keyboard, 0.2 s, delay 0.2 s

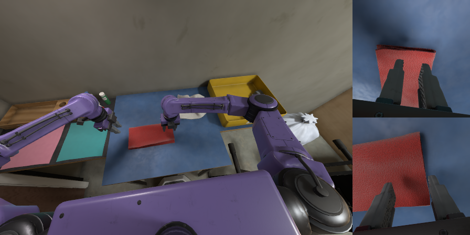R -39 605 306, -9 100 -2, 98 9 15, 50. L -307 552 277, 17 98 2, -6 -1 100, 25. Base. Head -8 58. Camera 672, 0 85 53, 100 0 0

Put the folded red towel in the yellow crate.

R> f5
